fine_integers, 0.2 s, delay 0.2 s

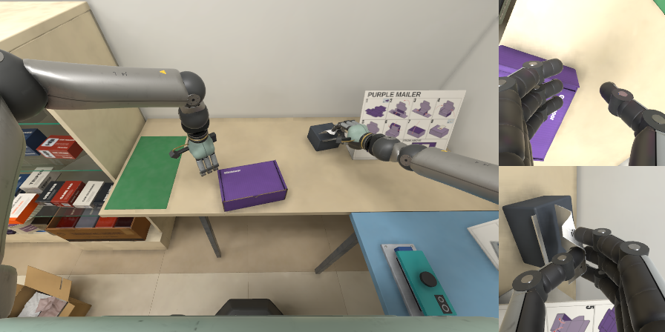R 767 -373 164, 88 21 -42, 40 10 91, 0, tips 0 -6 144, 23 2 145, 0 7 147, -23 2 145. L 596 160 153, 12 7 -99, 84 52 14, 39, tips 0 29 145, 23 -28 147, 0 -28 146, -23 -28 147. Base. Head 0 50. Camera 133 -2 693, 64 0 -77, 0 -100 0
76675,-37328,16371,13535,17281,11041,0,0,-622,14412,2303,174,14517,0,741,14721,-2303,179,14511,59615,16002,15337,14969,26735,1916,3892,0,2869,14466,2303,-2812,14660,0,-2792,14647,-2303,-2801,14664,0,0,0,-12,8724

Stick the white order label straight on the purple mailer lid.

72212,-28315,17284,13557,17170,11039,0,0,-89,14096,2303,228,14489,0,-75,14406,-2303,138,14502,60273,14920,15354,15102,26621,1954,3953,0,3012,14452,2303,-2778,14661,0,-2728,14648,-2303,-2729,14665,5,1,0,-13,8723
